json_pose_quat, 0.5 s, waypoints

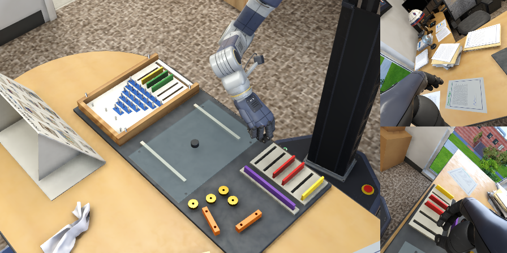R 354 -99 103, 0 4 -100, 20 98 4, 13, tips 15 33 125, 24 61 125, 6 60 125, -10 41 66, -21 39 60. L 371 334 413, 0 0 -100, -100 0 0, 96, tips 15 12 123, 21 -106 124, 4 -106 125, -13 -107 122, -28 -104 102. Base. Camera 1179 297 1189, -52 -40 -76, -58 82 -4
{"right": {"position": [0.354, -0.099, 0.103], "rotation": [0.000, -0.101, -0.995, -0.020], "gripper": 0.013, "thumb": [0.015, 0.033, 0.125], "index": [0.024, 0.061, 0.125], "middle": [0.006, 0.060, 0.125], "ring": [-0.010, 0.041, 0.066], "little": [-0.021, 0.039, 0.060]}, "left": {"position": [0.371, 0.334, 0.413], "rotation": [0.002, 0.707, -0.707, 0.000], "gripper": 0.096, "thumb": [0.015, 0.012, 0.123], "index": [0.021, -0.106, 0.124], "middle": [0.004, -0.106, 0.125], "ring": [-0.013, -0.107, 0.122], "little": [-0.028, -0.104, 0.102]}, "base": [0.000, 0.000, 0.000]}

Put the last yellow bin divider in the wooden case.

{"right": {"position": [0.385, 0.093, 0.085], "rotation": [-0.001, -0.103, -0.995, -0.016], "index": [0.024, 0.060, 0.125], "little": [-0.021, 0.039, 0.059]}, "left": {"position": [0.371, 0.335, 0.413], "rotation": [0.003, 0.707, -0.707, 0.000]}}
